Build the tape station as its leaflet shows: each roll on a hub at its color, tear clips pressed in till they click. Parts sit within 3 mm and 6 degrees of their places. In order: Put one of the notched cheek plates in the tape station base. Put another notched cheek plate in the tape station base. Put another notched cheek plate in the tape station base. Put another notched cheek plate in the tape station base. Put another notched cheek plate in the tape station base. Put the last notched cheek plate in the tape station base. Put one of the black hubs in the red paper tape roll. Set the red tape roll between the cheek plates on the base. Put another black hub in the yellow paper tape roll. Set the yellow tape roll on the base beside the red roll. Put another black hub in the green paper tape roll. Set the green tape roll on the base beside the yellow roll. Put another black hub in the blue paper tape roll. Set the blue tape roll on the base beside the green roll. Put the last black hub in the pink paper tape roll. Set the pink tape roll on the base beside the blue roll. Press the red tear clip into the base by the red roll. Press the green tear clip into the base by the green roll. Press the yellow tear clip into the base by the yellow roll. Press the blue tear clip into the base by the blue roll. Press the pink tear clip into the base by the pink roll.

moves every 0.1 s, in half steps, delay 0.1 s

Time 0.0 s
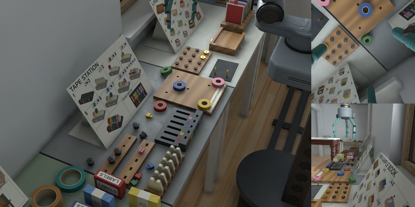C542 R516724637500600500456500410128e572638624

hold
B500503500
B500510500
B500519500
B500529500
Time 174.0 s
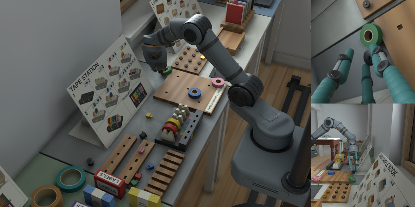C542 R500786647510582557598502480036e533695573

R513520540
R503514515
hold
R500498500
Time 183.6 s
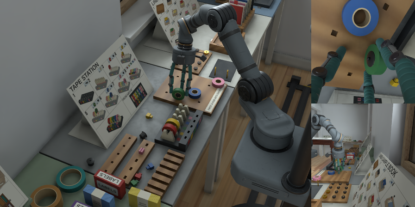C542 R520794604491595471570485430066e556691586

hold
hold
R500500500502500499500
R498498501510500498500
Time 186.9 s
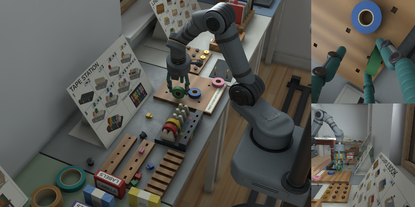C542 R521784602506597524570513429066e552676559

R495424457500504500500
R491448428499506498500
R493478405499510498500
R492496394499510498500e506488452
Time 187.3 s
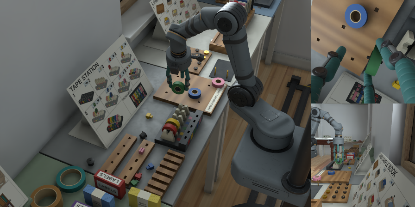C542 R519774588507597524566513426066e557671547

R490500390499510498500
R491500392497510499500
R491504399497510499500
R494514424
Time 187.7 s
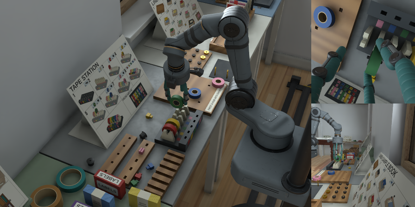C542 R517774565509597523561513421066e557669537

R495520455499504498500
R498516480
hold
R502500499498500501500
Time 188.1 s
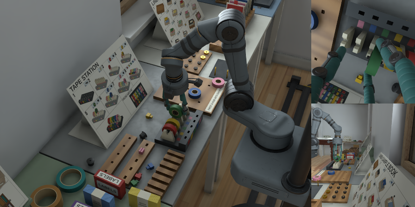C542 R516777559510597523559512420066e554669534

hold
hold
R500502500
R499504498500502500500
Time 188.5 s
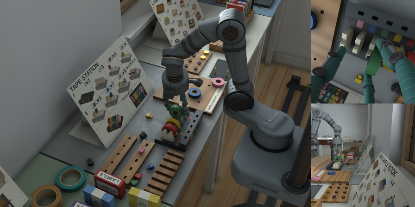C542 R517778559510597522559512420066e555669535

R499506498
R500508500
R500514500
R500518500
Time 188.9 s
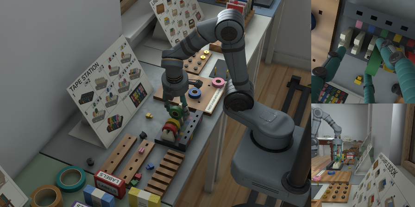C542 R517780559510597522558512420066e553669535

R500522500
R500526500
R500526500
R499524498
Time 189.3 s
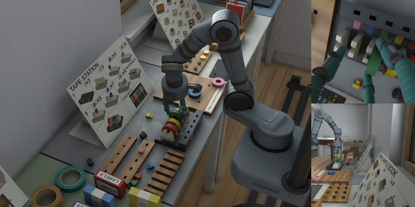C542 R516785559510597522558512420066e549671535

R501520497
R500514500
R500506500
hold
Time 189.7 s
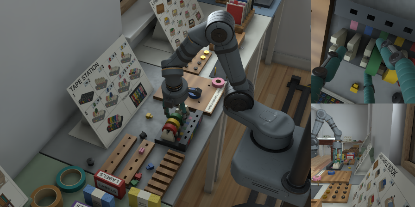C542 R516789559510597522558512420066e546671536

hold
R501500502500500500510
R502498503500500500509
hold
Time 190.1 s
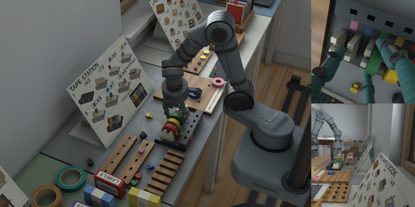C542 R517788559510597522559512420075e547671536

R500496500
R498478501
R494456499500498500473
R475446486503490501500
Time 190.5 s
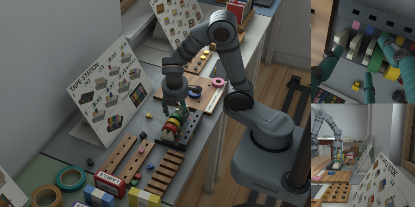C542 R516783559510597522559512420072e551670535

R449450469506480501500
R425470455507472500500
R410492448510466500500
R404500445510462500500
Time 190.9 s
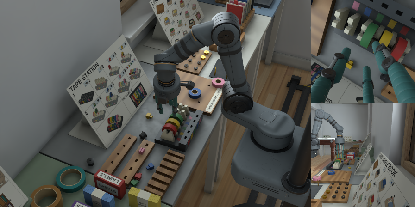C542 R502776550504596528573516434048e546670528

R402500444508462502500
R404500445509462503500
R405500444509462503500
R405500444508462504500
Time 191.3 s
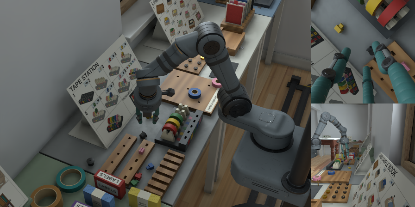C542 R480776538495594535589520459048e533674519

R405500444508462504500
R404498445509462503500
R402498444509462503500
R402500444508462504500
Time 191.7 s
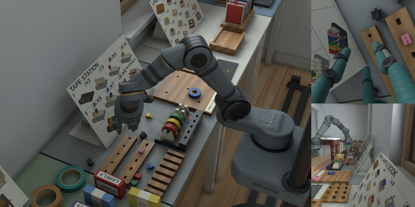C542 R459776525483591538596523487048e522680510

R405500444508462504500
R405500444509462506500
R406508446509464506500
R416532453508468504500
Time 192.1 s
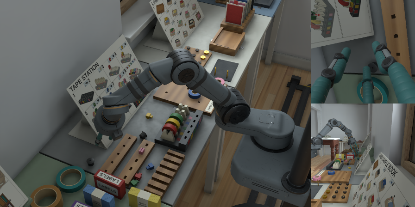C542 R439777513471588537596525516048e512688501

R432558462507474503500
R461564479504484502500
R485554493499492503500
R497530499
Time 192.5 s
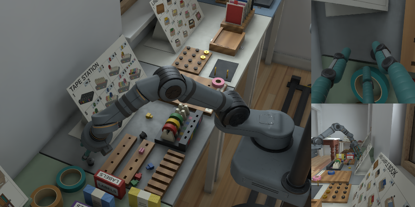C542 R429790507466587536593525529048e504697496

hold
hold
hold
R501508502501500502500
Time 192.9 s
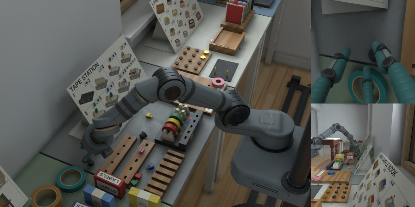C542 R429790507465587535592525529048e504697497

R500516500
R500520500
R500518500
R502516499
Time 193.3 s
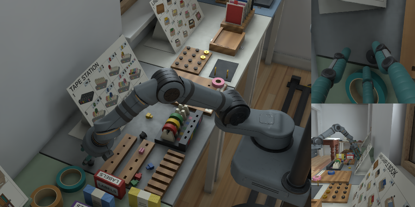C542 R429795507465586536592526529048e503699496

R503512498
R502506499
R500502500
hold
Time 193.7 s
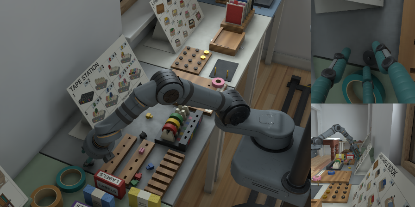C542 R430796507464586536592526529048e503700496

R500500500500500500481
hold
hold
hold
hold
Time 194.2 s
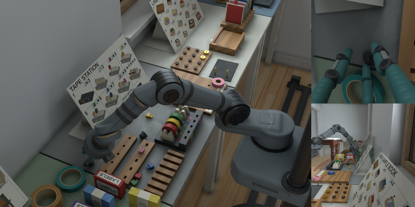C542 R430796507464586536592526529037e503700496

hold
R500500500500500500492
hold
hold
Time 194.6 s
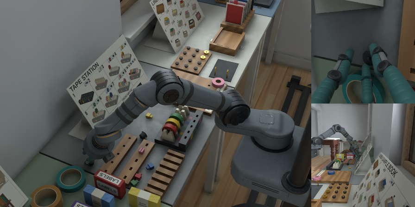C542 R430796507464586536592526529036e503700496

hold
R500474500500500500490
R504448502502502499500
R523438518501510497500
R542444539500520500500
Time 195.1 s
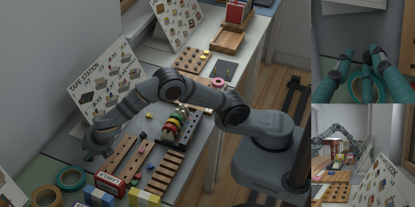C542 R432787508466586537593525526036e506695497

R564466560500530500500
R577488573500536500500
R583500577501538497500
R584502575501538497500
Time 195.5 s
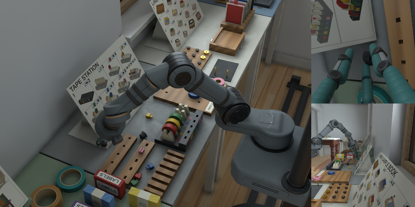C542 R450782525477587545597526499036e513687504

R584502575501540497500
R584502575501540497500
R584502575502540499500
R584500575502538499500
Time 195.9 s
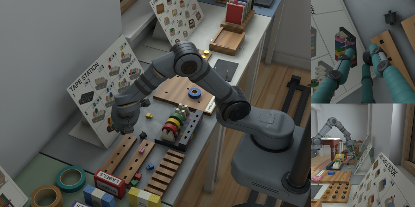C542 R466783540490586549593526474036e519682513

R584500575499538498500
R583500574499540498500
R583500574502540499500
R583500574502538499500
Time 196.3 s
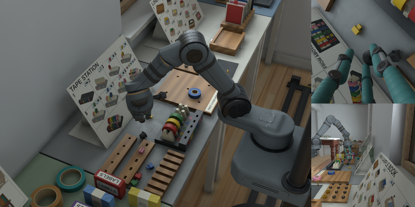C542 R486782559506586550580526445036e525679522

R583500574499538498500
R586502574499538498500
R585500573502538499500
R582500572502538499500
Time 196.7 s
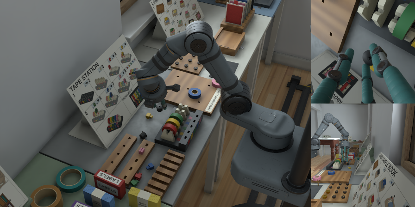C542 R503783573519587546563525427036e531677533

R583500574502538499500
R583500574500538500500
R584498571500538500500
R584498571502538499500
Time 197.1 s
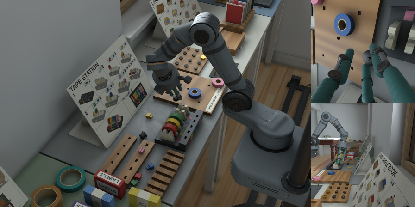C542 R524782591533587537535525410036e537677546

R582500572502536499500
R576502567500534500500
R557512550500526500500
R533520530502516499500
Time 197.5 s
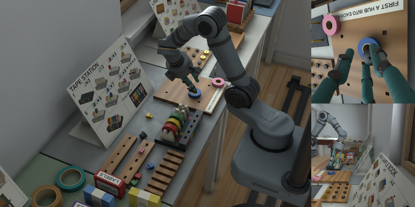C542 R537784604540587529515525404036e542679558

R514514512
R502504503
hold
hold
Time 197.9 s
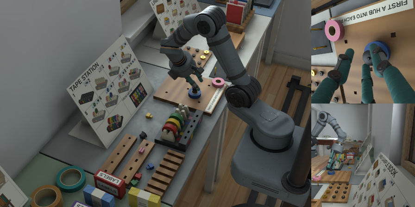C542 R539786605542586529513526404036e542680560

R500504500
R499508498
R500512500
R500512500
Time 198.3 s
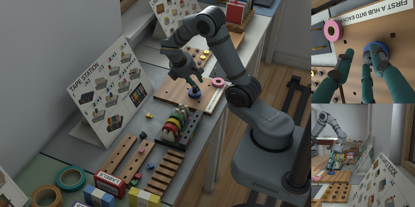C542 R539787605542586529513525404036e541680561

R500512500
R500512500
R500514500
R500512500
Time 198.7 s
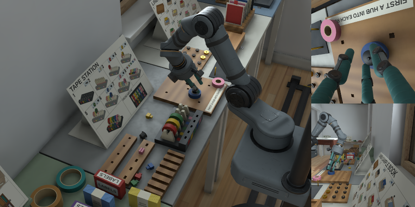C542 R539790605542586528513525404036e540682562

R499508498
R499502498499500503500
hold
R501498502500502500500
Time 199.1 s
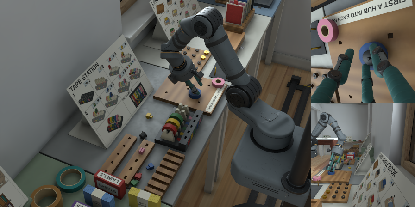C542 R539791605541587528513525404036e540682562

hold
hold
hold
R500500500500500500510
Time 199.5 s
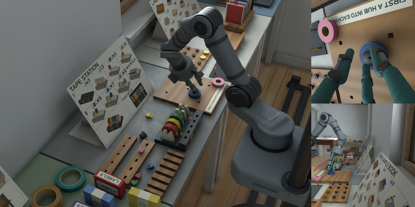C542 R539791605542586528512525404036e539682562

R501498502
hold
R503498501500500500537
R502490499502500496500
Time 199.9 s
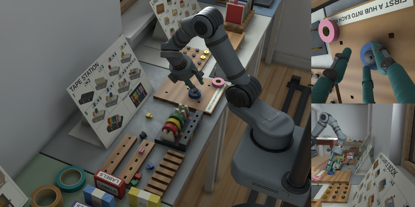C542 R539790605542587528512525404049e540682562

R500484500506502491500
R497488499509504482500
R497494499513506474500
R496496498517508471500
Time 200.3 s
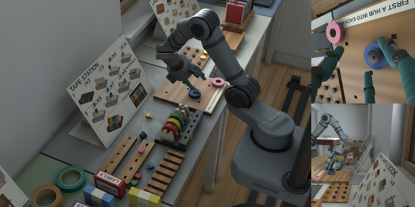C542 R539788605553579532513530405080e533685561

R496498498518508470500
R499498498517506469500
R497496499515506470500
R496496498515506470500
